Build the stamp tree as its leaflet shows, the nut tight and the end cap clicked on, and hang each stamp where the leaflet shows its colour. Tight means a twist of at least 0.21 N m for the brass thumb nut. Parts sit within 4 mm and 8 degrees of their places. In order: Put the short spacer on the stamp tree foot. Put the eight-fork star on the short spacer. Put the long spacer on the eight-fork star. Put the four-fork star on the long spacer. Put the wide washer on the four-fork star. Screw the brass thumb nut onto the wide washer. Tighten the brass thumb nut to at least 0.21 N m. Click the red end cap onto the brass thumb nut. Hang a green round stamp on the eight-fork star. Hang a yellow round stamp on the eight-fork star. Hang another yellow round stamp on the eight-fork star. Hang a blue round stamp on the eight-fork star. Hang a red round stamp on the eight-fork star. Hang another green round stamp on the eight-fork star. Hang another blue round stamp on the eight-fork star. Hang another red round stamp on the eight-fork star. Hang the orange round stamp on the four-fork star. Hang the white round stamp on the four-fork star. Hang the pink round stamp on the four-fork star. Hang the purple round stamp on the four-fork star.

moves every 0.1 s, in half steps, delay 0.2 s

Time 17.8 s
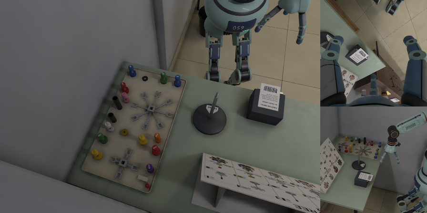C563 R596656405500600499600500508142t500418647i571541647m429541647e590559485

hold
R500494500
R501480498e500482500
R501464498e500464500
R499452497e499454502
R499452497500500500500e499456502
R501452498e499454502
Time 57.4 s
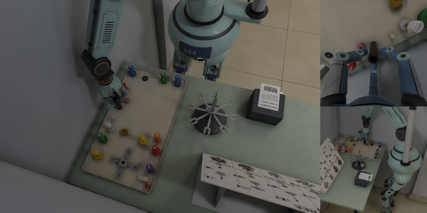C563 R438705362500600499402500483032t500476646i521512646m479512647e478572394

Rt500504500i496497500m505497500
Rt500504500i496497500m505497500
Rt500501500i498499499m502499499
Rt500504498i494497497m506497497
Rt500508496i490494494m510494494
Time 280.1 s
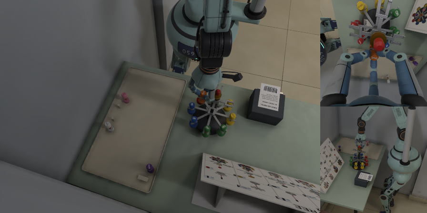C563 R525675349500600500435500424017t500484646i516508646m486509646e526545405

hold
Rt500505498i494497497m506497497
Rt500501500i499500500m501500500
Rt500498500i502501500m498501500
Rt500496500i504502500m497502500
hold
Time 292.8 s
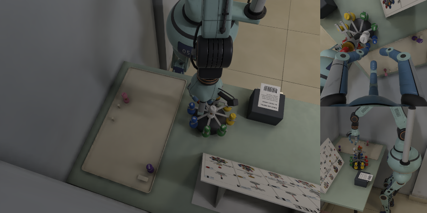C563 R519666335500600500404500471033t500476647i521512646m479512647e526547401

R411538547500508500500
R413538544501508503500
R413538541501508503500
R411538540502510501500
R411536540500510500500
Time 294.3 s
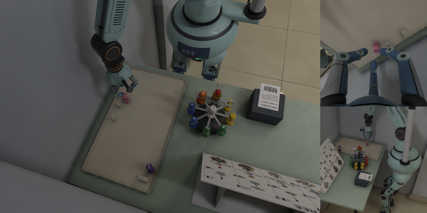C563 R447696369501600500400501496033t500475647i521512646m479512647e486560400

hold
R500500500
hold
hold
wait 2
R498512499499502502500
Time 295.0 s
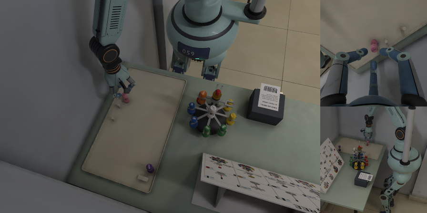C563 R446699370500600500400500496033t500475647i521512646m479512647e483563399

R498526499
R498534499
R498534499
R500528500
R500520500
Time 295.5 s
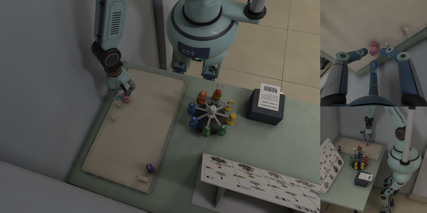C563 R445705370500600500400500497033t500475647i521512646m479512647e481566397

R500510500
hold
hold
Rt500505500i497498500m505498500
hold
Rt500505500i497498500m505497500
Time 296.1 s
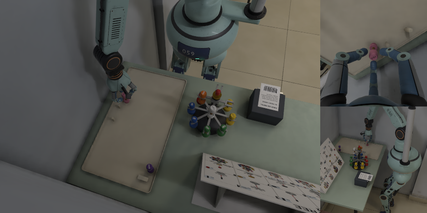C563 R445708370499600500400499497033t500476647i521512646m479512647e479569395

Rt500505500i497498500m505497500
Rt500505500i497498500m504497500
Rt500505500i496498501m505497500
Rt500501499i499500500m502499499
Rt500504497i495497497m507496496
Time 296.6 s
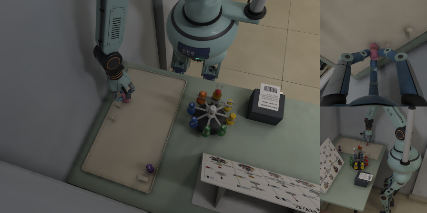C563 R445708370499600500400499497020t500483647i517510647m485509647e479569395

Rt500508495i490494494m511493493
Rt500510495i488493493m513492492
Rm512493493
Rt500509496
hold
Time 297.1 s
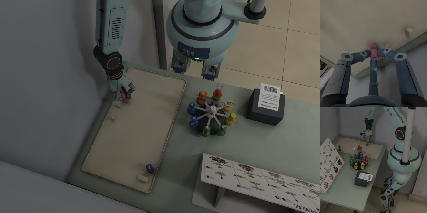C563 R445708370499600500400499497017t500484646i516509646m487508646e479569395

hold
R500482500
R506464494
R526454471500502500500
R549454445500504500500
R563456430500504500500
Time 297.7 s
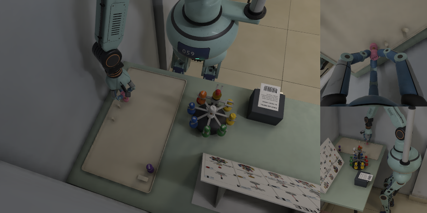C563 R446703369499600500400499497017t500484646i516509646m487508646e481566396

R567460426500504500500
R573464429500504500500
R579464433501504498500
R585466439499506497500
R589468444
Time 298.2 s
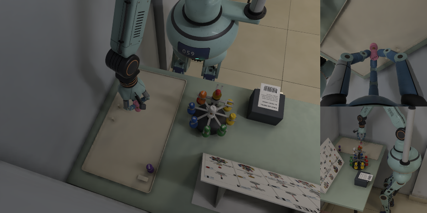C563 R464692350499600500400499501017t500484646i516509646m487508646e495560393

R592470448498504499500
R594472451500504500500
R597472455500504500500
R598474456501504498500
R599476459499506497500
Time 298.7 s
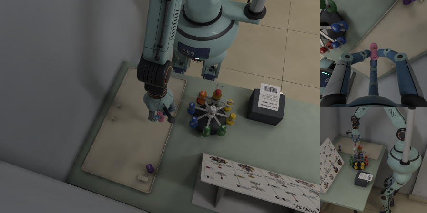C563 R489683334499600500400499505017t500484646i516509646m487508646e509557390

R600476462
R599476463500504500500
R599476466500504500500
R605476469499504497500
R603476475499506497500
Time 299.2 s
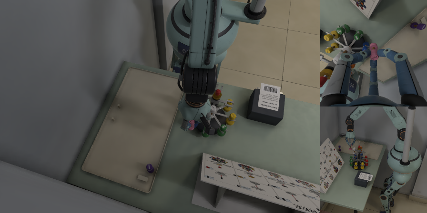C563 R516677323499600500400499509017t500484646i516509646m487508646e522556388

R603476484500506500500
R604478497500506500500
R590484528499506497500
R574488560499504497500
R548496587501504498500
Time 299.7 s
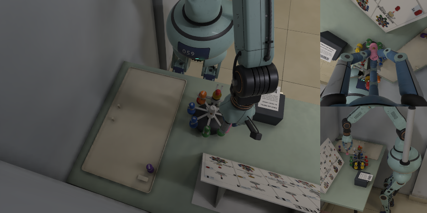C563 R545670319499600500401499514017t500484646i516509646m487508646e534555388

R526504593501504498500
R506516569
R492524533
R492518509
hold
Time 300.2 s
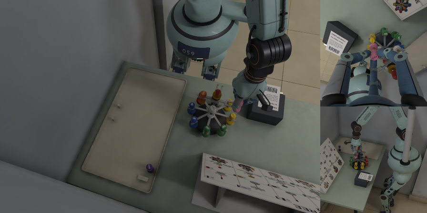C563 R554672339500600500402500517017t500484646i516509646m487508646e537548399

hold
hold
hold
hold
hold
R486504503
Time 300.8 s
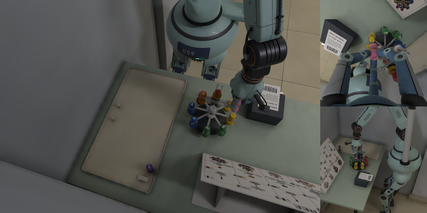C563 R553673339500600500402500517017t500484646i516509646m487508646e537549398

R475506506
R474504508
R479502508
R485500505
R491502504
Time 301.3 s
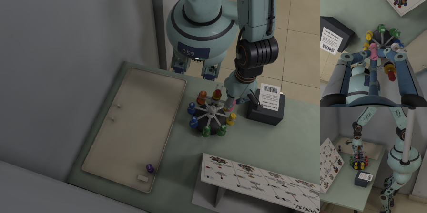C563 R549674341500600500402500517017t500484646i516509646m487508646e536548399

hold
R500504504
R501506503
hold
R500502500t500506498i492495496m507495496
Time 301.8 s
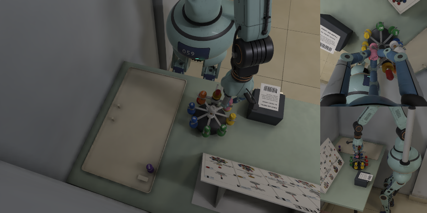C563 R547675342500600500402500517017t500484646i516509646m487508646e535548399

hold
hold
Rt500503498i496498498m504498498
Rt500500499i499500500m501500500
Rt500498500i502501500m498501500
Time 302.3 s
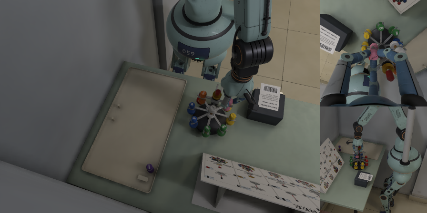C563 R547675342500600500402500517018t500484646i516509646m486507646e535548399

Rt500496500i503502500m497502500
Rt500497500
Rm497502500
Rt500498500i500500501m497502500
hold
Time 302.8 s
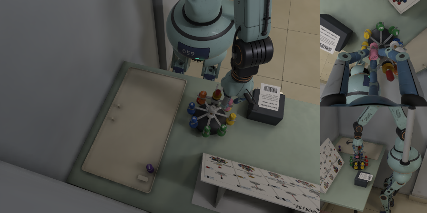C563 R547675342500600500402500517026t500479646i520511646m483510646e535548399

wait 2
R502486501
R503468495500502500500t500498500i502501500m498501500
R503454472500506500500
R498450445500508500500
R485466424500512500500i501501500
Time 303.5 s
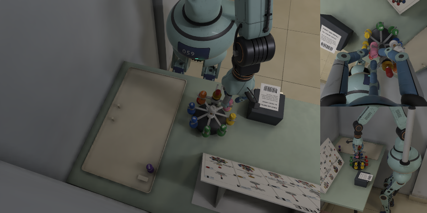C563 R548672341500600500402500518029t500477646i519511647m481511646e535547401

R467488415500516500500
R443512424500518500500
R425528439500518500500
R417536453499516502500
R413542462499514502500
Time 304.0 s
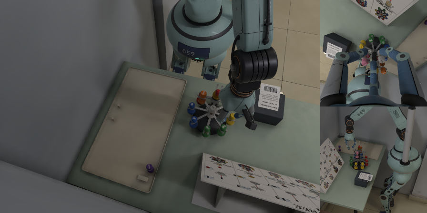C563 R540666323500600500405500530032t500476646i521512647m479512646e532552393

R412544468499514502500
R411544470499516502500
R410544467497516501500
R410546467497514501500
R411544466499514502500
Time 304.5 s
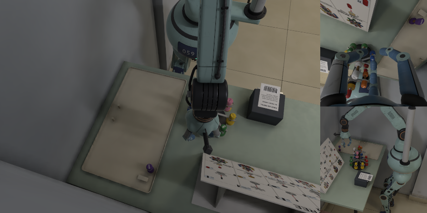C563 R516677312500600501410500544032t500476646i521512647m479512646e523561381

R412542464499514502500
R413542462499514502500
R413542458499516502500
R420538455499514502500
R426538456499512502500
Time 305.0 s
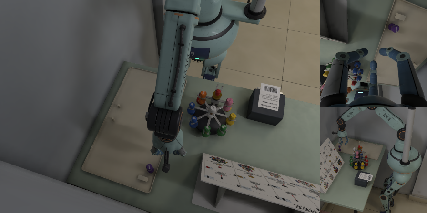C563 R491689303500600501417500556032t500476646i521512647m479512646e510575371

R448536469497510501500
R474532485
R493516496
hold
R503500499500500500500
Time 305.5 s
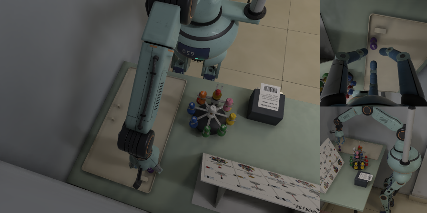C563 R475699295500600500423500564032t500476646i521512647m479512646e501591364

hold
R500500500
hold
hold
hold
R499512495
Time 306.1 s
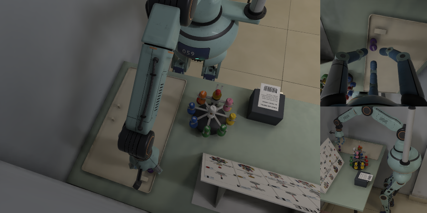C563 R475699295500600500423500564032t500476646i521512647m479512646e501591364

R498526492499500502500
R500534493
R501534498
R500528500
R500520500
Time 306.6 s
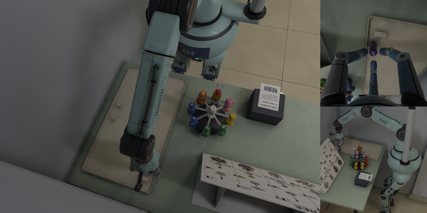C563 R475705293499600500423500564032t500476646i521512647m479512646e501595363

hold
hold
Rt500504500i495497500m504498500
hold
Rt500504500i495497499m504498500
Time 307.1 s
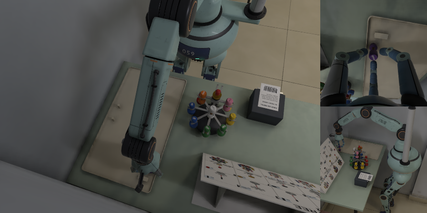C563 R475708293499600500423500564032t500476646i521512647m479512646e500598362

Rt500504500i495497499m504498500
Rt500504500i495497500m504498500
Rt500504500m504497500
Rt500501500i498499499m502499499
R500502500t500505498i493496496m506496497
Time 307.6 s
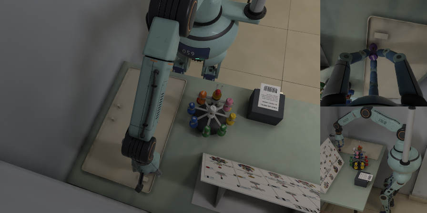C563 R475708293499600500423500564020t500482647i515509647m484509647e500598362

Rt500508496i489494493m511494494
Rt500510495i488493493m512493493
Rt500506497i492495496m508496496
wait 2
R499484502
R502466508
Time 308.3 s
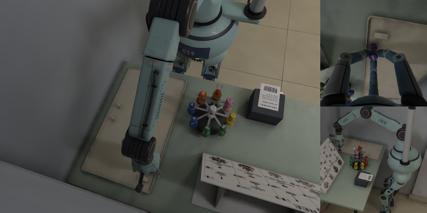C563 R475708293499600500423500564018t500482646i514508646m485508646e500598362

R515452534
R527448565
R531448584
R535454593t500508497i491494495m510495495
R537458594t500509496i490493494m511494494
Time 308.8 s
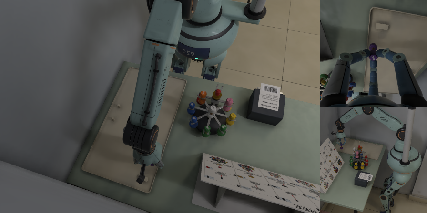C563 R478699300499600499423500564018t500482646i514508646m485508646e503585367

R538460593i489493494
R541460595
R544462594
R549462594
R551464593
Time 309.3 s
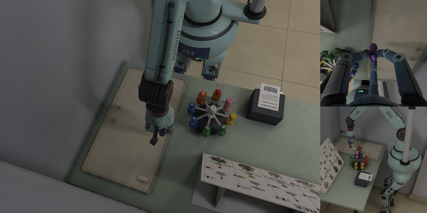C563 R488688325499600499423500564017t500483646i514508646m486508646e509562383

R553468590
R554470588
R558472586
R562474584
R571474580
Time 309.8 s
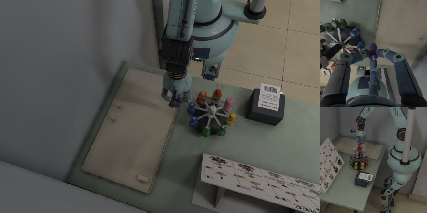C563 R503678350499600499423500564017t500483646i514508646m486508646e518547403

R580476569
R590480544
R596484518
R599490489
R593496469
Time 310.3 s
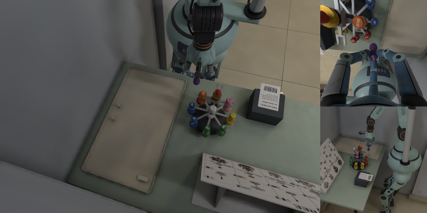C563 R524671369499600499423500564017t500483646i514508646m486508646e527539422

R560510466502502497500
R524522475
R506518485t500508496i491494495m508495496
Rt500506497i493495496m507496497
hold
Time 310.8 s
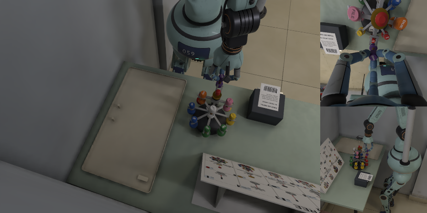C563 R542672363499600500424499565017t500483646i514508646m486508646e532541415

Rm507496497
hold
hold
hold
R495502485
R490504473
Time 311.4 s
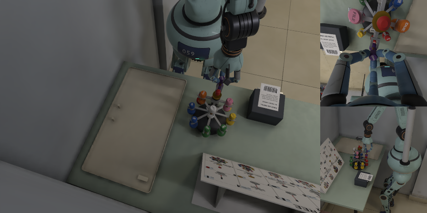C563 R543673363500600500424500565018t500482646i514508646m485508646e532541414

R489504472
R493502477
R495502485
R496502491
R498502496
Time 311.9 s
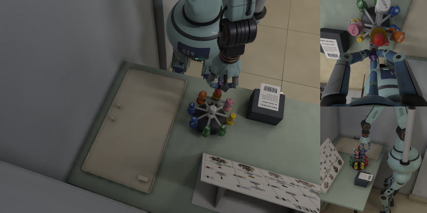C563 R541674357500600500424500565018t500482646i514508646m485508646e531543410

R497504501
R497506501
hold
R500502500
hold
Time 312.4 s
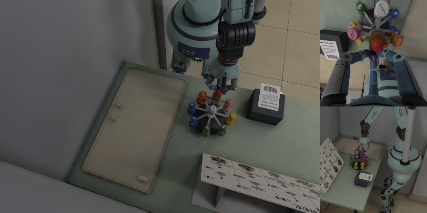C563 R540675356500600500424500565018t500482646i514508646m485508646e531543409

hold
Rt500505498i495496497m505497498
Rt500502499i498499499m502499499
Rt500499500i501501500m499501500
Rt500497500i503502500m497502500
Rt500497500
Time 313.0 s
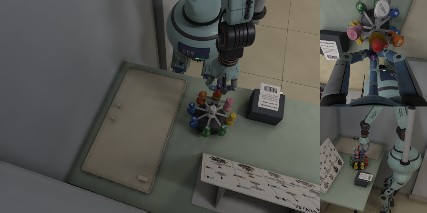C563 R540675356500600500424500565019t500481646i515508646m485508646e531543409

hold
Ri502501500m498501500
Ri502501500
Ri502501500m499501500
hold
Rt500499500
Ri500501500
hold
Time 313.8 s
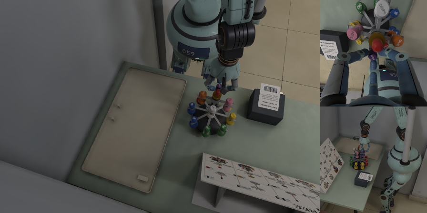C563 R540675356500600500424500565028t500478646i519511646m481511646e531543409

R500498500
R499490502
R501476503
R501452503
R501432503
R501420503
R501414503
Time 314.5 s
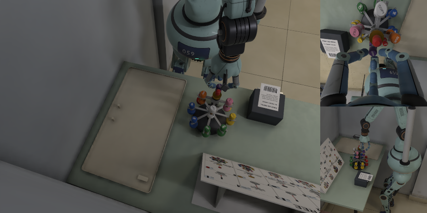C563 R540669356500600500424500565029t500477646i519511646m481511646e531541414

R500416500
R499426497
R499446497
R500468500
R500486500
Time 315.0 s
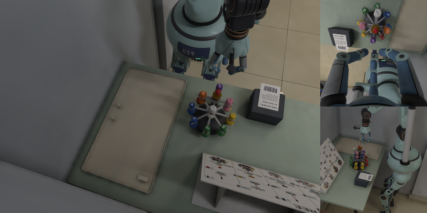C563 R540647357500600499424501565029t500477646i519511646m481511646e529537430

hold
R500500500
hold
hold
hold
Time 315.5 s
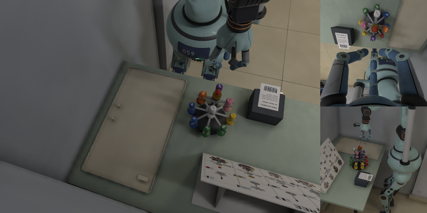C563 R540643357500600500424500565029t500477646i519511646m481511646e528537432

hold
hold
hold
hold
hold
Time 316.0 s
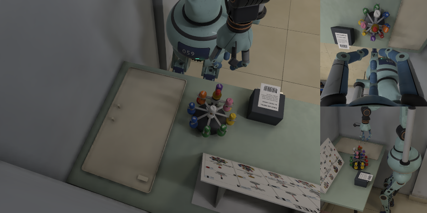C563 R540643357500600500424500565029t500477646i519511646m481511646e528537432

done
